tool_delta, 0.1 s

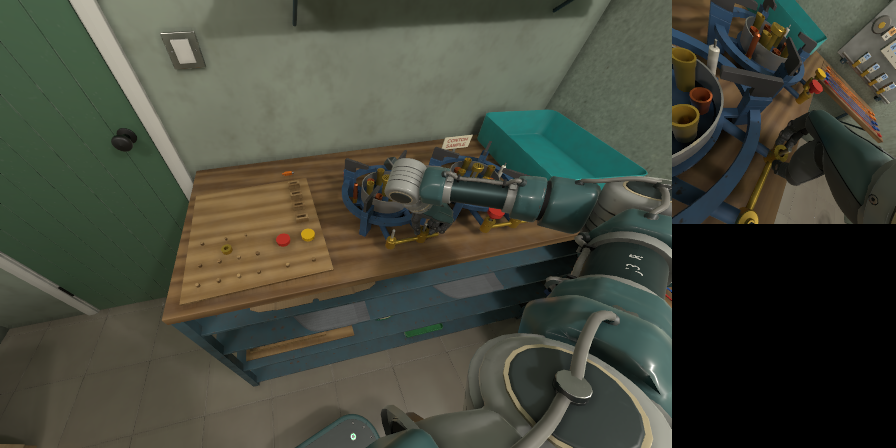R 234 513 439, 0 100 0, 96 0 28, 19, tips 15 28 124, 24 63 125, 5 63 125, -10 43 56, -22 42 51. Base. Head -28 48. Camera 583, 0 75 67, 100 0 0

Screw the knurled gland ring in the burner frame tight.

R500500499500500485502t499500500i500501500m500502500r500499500l500500500 B500500500
